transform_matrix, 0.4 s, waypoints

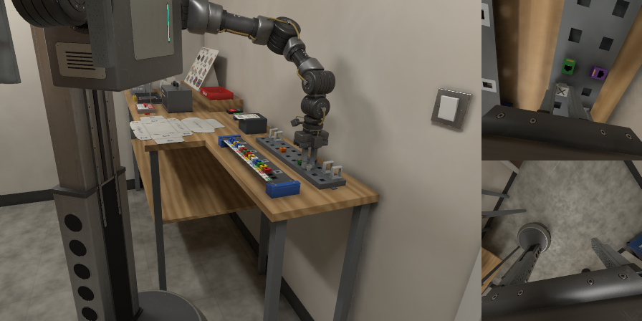R 329 -560 447, 0 0 -100, 0 -100 0, 110. L 546 289 40, 0 0 -100, 82 58 0, 22. Base. Camera 558 -823 479, -21 91 -37, 97 24 3
right matrix: 1.000 0.000 0.000 0.329 0.000 -1.000 0.000 -0.560 0.000 0.000 -1.000 0.447; gripper: 0.110
left matrix: -0.578 0.816 -0.005 0.546 0.816 0.578 0.000 0.289 0.002 -0.004 -1.000 0.040; gripper: 0.022
base: 0.000 0.000 0.000

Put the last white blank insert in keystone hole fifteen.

left matrix: -0.578 0.816 -0.005 0.543 0.816 0.578 0.000 0.286 0.002 -0.004 -1.000 0.068; gripper: 0.012
